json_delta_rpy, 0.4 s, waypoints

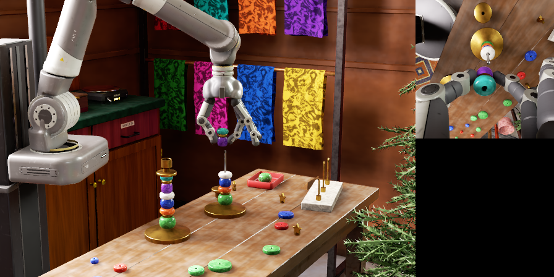R 530 100 231, 0 0 -100, 98 17 0, 24, tips 0 -25 176, 30 102 174, 0 22 178, -30 95 176. Camera 934 -1740 669, -23 95 -23, 97 24 0

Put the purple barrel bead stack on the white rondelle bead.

{"arm": {"position": {"x": 5.2, "y": 10.1, "z": -13.0}, "rotation": {"roll": 0.1, "pitch": -0.1, "yaw": 0.0}, "grip": 0.06, "thumb": {"thumb_x": 0.0, "thumb_y": 9.9, "thumb_z": -3.5}, "index": {"index_x": 0.0, "index_y": 6.7, "index_z": -4.5}, "middle": {"middle_x": 0.0, "middle_y": -15.1, "middle_z": -5.6}, "ring": {"ring_x": 0.0, "ring_y": -0.4, "ring_z": 0.2}}}
